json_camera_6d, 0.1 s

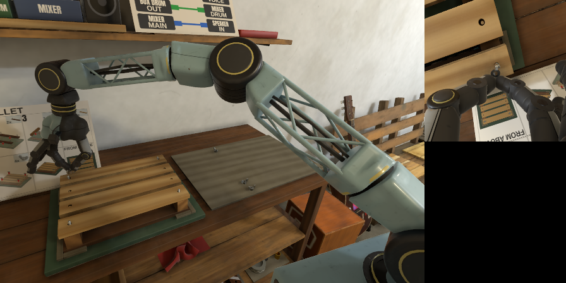R -449 73 728, -17 88 44, -97 -9 -21, 0, tips 0 -11 175, 30 95 176, 0 9 177, -30 105 172. Base. Camera 546, 6 -89 -45
{"arm": {"position": [-0.449, 0.073, 0.728], "rotation": [0.145, 0.462, -0.875, -0.974, -0.088, -0.208], "gripper": 0.000, "thumb": [0.000, -0.011, 0.175], "index": [0.030, 0.095, 0.176], "middle": [0.000, 0.009, 0.177], "ring": [-0.030, 0.105, 0.172]}, "base": [0.000, 0.000, 0.000]}

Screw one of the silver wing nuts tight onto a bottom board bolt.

{"arm": {"position": [-0.456, 0.082, 0.730], "rotation": [0.140, 0.468, -0.872, -0.971, -0.105, -0.213], "gripper": 0.000, "thumb": [0.000, 0.016, 0.158], "index": [0.030, 0.094, 0.176], "middle": [0.000, -0.035, 0.147], "ring": [-0.030, 0.108, 0.170]}, "base": [0.000, 0.000, 0.000]}
